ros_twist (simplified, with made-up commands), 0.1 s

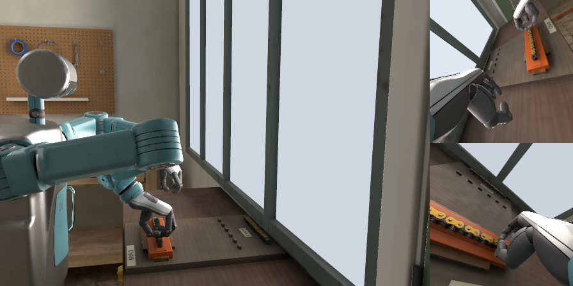R 404 -82 51, 7 -1 -100, 96 -28 7, 0, tips 16 41 105, 20 50 107, 6 45 63. L 473 240 88, 0 0 -100, -57 82 0, 11, tips 17 -28 107, 17 -66 108, 6 -43 74. Base. Camera 309 -1067 445, 24 96 -13, 97 -24 1

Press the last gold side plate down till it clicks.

right_twist: {linear: {x: -0.001, y: 0.000, z: 0.033}, angular: {x: 0.00, y: 0.00, z: 0.00}}
right_gripper: {position: 0.000}
right_thumb: {thumb_x: 0.000, thumb_y: 0.000, thumb_z: 0.000}
right_index: {index_x: 0.000, index_y: 0.000, index_z: 0.000}
right_middle: {middle_x: 0.000, middle_y: 0.000, middle_z: 0.000}
left_twist: {linear: {x: 0.000, y: 0.000, z: 0.000}, angular: {x: 0.00, y: 0.00, z: 0.00}}
left_gripper: {position: 0.011}
left_thumb: {thumb_x: 0.000, thumb_y: 0.000, thumb_z: 0.000}
left_index: {index_x: 0.000, index_y: 0.000, index_z: 0.000}
left_middle: {middle_x: 0.000, middle_y: 0.000, middle_z: 0.000}
cmd_vel: {linear: {x: 0.000, y: 0.000}, angular: {z: 0.00}}
